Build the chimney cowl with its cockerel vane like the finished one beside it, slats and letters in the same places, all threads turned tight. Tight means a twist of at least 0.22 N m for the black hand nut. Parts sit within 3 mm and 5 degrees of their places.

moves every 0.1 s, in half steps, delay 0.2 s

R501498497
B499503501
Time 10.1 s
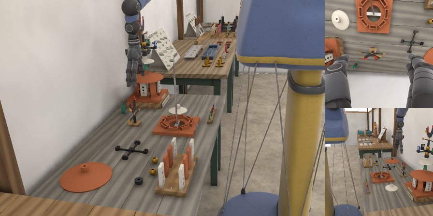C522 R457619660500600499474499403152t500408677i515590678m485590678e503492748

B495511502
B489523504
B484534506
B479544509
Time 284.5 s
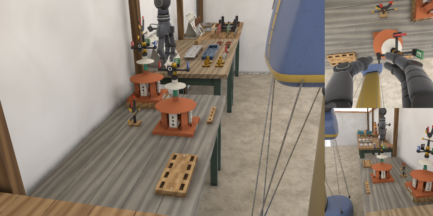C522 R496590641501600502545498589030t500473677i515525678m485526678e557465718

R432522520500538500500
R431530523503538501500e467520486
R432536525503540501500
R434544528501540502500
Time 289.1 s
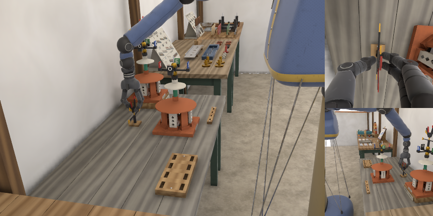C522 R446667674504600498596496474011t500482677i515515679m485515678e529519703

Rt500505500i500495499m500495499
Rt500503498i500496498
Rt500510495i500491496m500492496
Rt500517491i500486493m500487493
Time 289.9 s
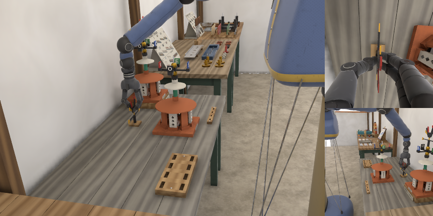C522 R446667674504600498596496474000t500488676i515508678m485509678e529519703

hold
R502482499
R502464499
R501438497
R503418496
R509404495
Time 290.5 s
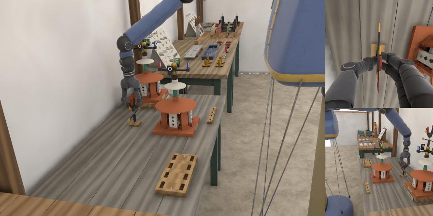C522 R446664674504600498596496474000t500488676i515508678m485509678e529517704

R519396492
R528394489e526438523
R536394490e526440520
R539394488e533446523
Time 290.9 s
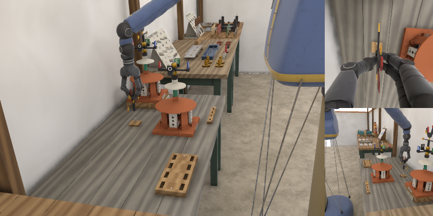C522 R447646673503600498597497474000t500488676i515508678m485509678e534507709

R543394486e535448522
R544394486e536450522
R544394486498502496500e539454522
R544394486e537454519
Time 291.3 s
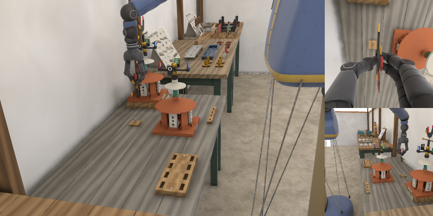C522 R455624671502600498597497474000t500488676i515508678m485509678e543493715

R546394485e539454518
R549398485e542458519
R552398484e541462517
R554398483e542460516
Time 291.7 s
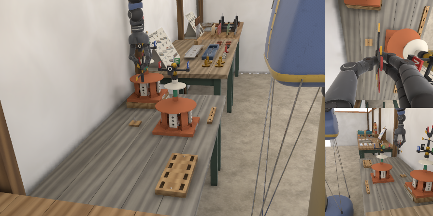C522 R466600669503600498596497473000t500488676i515508678m485509678e555480722

R558404481e541464514
R564408480e547464516
R572414478
R583426474499500498500
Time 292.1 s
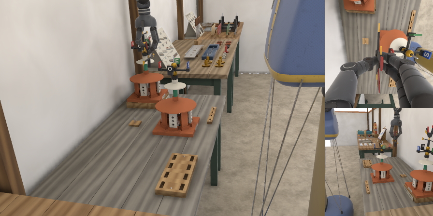C522 R476582666503600498596497473000t500488676i515508678m485509678e562474724

R591442472e559480521
R591462472e558460512
R585478473e556444504
R562500481e540454499
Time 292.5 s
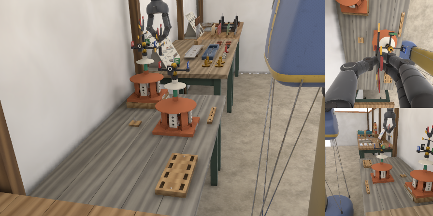C522 R493567662502600498596497473000t500488676i515508678m485509678e575468729

R536514488e523468497
R515514494e508486498
hold
hold
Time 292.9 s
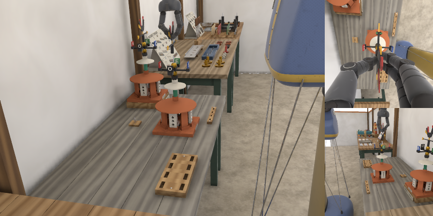C522 R506567658503600498596497474000t500488676i515508678m485509678e583458728

hold
hold
hold
R502496495
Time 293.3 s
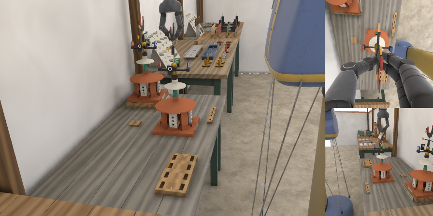C522 R506568658504600497596496474000t500488676i515508678m485509678e583457728

R503496494
hold
hold
hold
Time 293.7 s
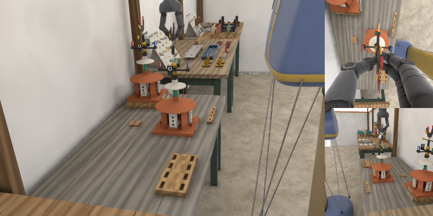C522 R507567658504600497596496474000t500488676i515508678m485509678e583457728

R501498497
R499502498499502498500
R497508499500502496500
R497510499
R498508496
